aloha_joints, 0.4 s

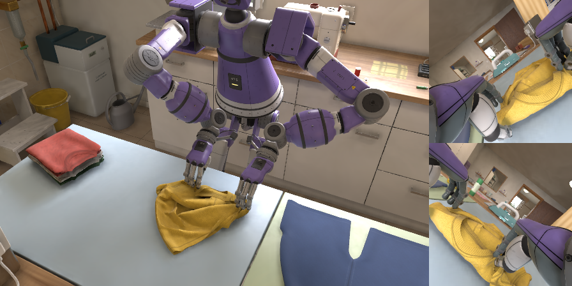R joints 110 -1 -137 115 -163 91 -43, 434 49 39, 42 1 -91, 90 12 42, 0, tips 13 38 124, 22 49 125, 3 49 126, -12 47 122. L joints 52 69 -76 131 -17 -58 89, 431 214 41, 40 1 -92, -91 9 -40, 51, tips 15 -14 124, 21 -80 125, 4 -79 125, -12 -76 122. Torso joints 481. Base. Camera 1155 478 850, -71 -36 -61, -45 89 0
[0.911, 1.206, -1.326, 2.283, -0.302, -1.017, 1.558, 0.53, 0.015, -0.014, 0.124, 0.021, -0.080, 0.125, 0.004, -0.079, 0.125, -0.012, -0.076, 0.122, 1.922, -0.020, -2.383, 2.013, -2.852, 1.591, -0.755, 0.00, 0.013, 0.038, 0.124, 0.022, 0.049, 0.125, 0.003, 0.049, 0.126, -0.012, 0.047, 0.122, 0.481, 0.000, 0.000, 0.000]

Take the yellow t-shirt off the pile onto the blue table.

[0.949, 1.208, -1.320, 2.291, -0.192, -1.021, 1.500, 0.52, 0.015, -0.014, 0.124, 0.021, -0.080, 0.125, 0.004, -0.079, 0.125, -0.012, -0.080, 0.121, 1.932, -0.014, -2.378, 2.026, -2.847, 1.593, -0.757, 0.00, 0.020, 0.074, 0.104, 0.018, 0.026, 0.113, 0.005, 0.036, 0.118, -0.012, 0.047, 0.122, 0.481, 0.000, 0.000, 0.000]
